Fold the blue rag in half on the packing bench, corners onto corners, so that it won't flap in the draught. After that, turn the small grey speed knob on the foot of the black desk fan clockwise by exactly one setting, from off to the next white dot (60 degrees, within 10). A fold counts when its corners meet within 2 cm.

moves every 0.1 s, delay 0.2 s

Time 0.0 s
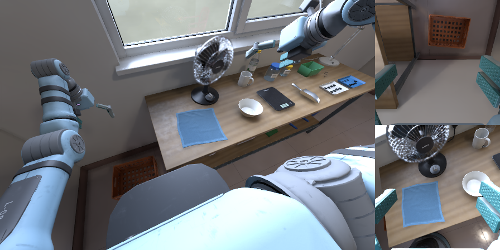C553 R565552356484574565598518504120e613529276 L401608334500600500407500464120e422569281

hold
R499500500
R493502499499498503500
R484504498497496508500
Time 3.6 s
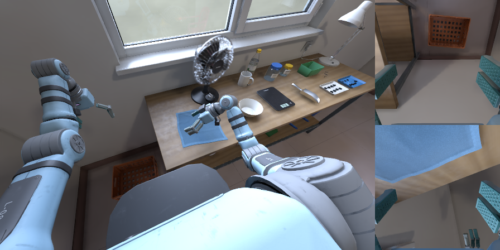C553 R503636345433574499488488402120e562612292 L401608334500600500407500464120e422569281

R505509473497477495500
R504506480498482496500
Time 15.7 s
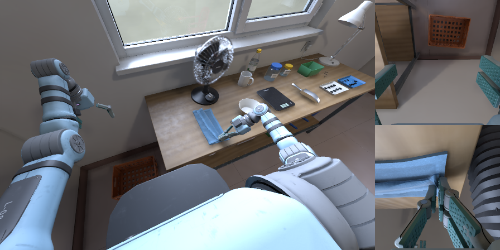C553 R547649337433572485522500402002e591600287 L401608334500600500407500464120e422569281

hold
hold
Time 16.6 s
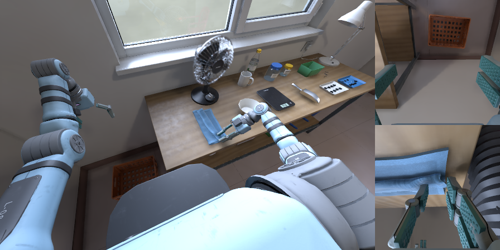C553 R547645338433572485522500402029e592598287 L401608334500600500407500464120e422569281

R464496539501506495500
R462499541501506494500
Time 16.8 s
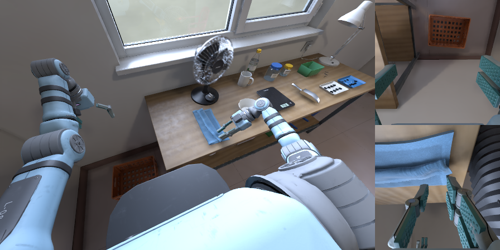C553 R543641343434574486520499402029e586599293 L401608335500600500407500464120e421569282

R463501541501506494500
R464501539502506495500
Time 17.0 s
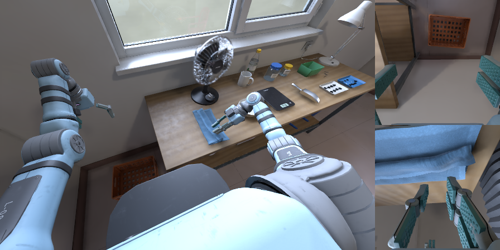C553 R535641351436576489516499401029e576601300 L401608334500600500407500464120e422569281

R470506533502505495500
R479512525502504496500
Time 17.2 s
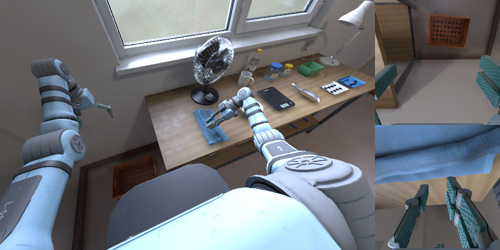C553 R528641359438578491512498401029e566599306 L401608334500600500407500464120e422569281

R493517514502504497500
R507518507502504498500
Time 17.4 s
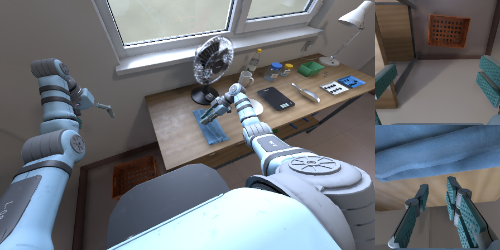C553 R522643366440580493510498400029e558596311 L401608334500600500407500464120e422569281

R519512504501505499500
R527504505501507500500
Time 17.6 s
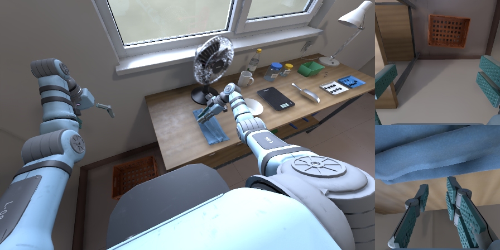C553 R521646368441581495507499400029e558595311 L401608334500600500407500464120e422569281

R530501505501508500500
R530501505501508499500
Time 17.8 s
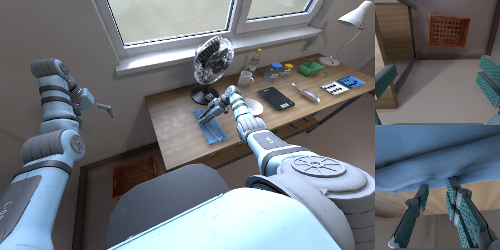C553 R526648369441581497503499400029e561595311 L401608334500600500407500464120e422569281

R529500505500507499500
R529500505500507500500
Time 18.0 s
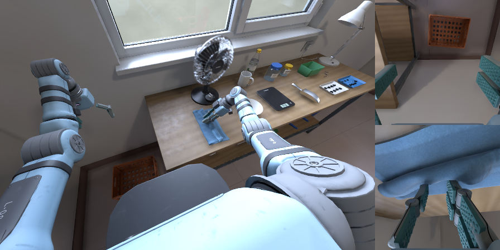C553 R532648370441581501497499400029e565595309 L401608334500600500407500464120e421569281

R529500505500507500500
R529498505500507499500
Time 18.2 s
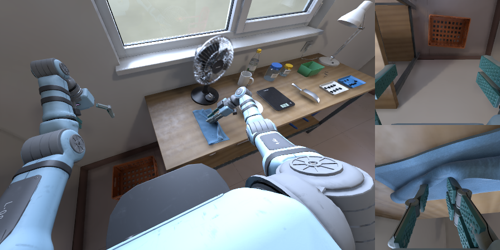C553 R538648371442581504492499400029e568594309 L401608334500600500407500464120e422569281

R527491505500506499500
R524485504500505500500
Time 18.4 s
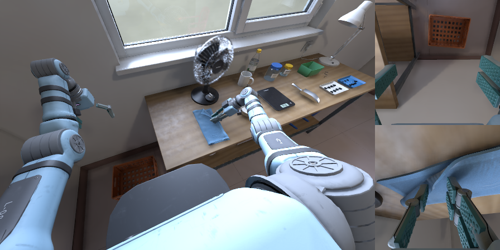C553 R544648372442581507487499401029e571593309 L401608334500600500407500464120e422569281

R518481503
R511480502
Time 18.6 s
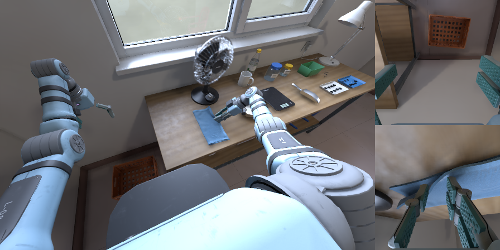C553 R550646373442581509483499401029e574591309 L401608334500600500407500464120e421569281

R505487501
R501495500
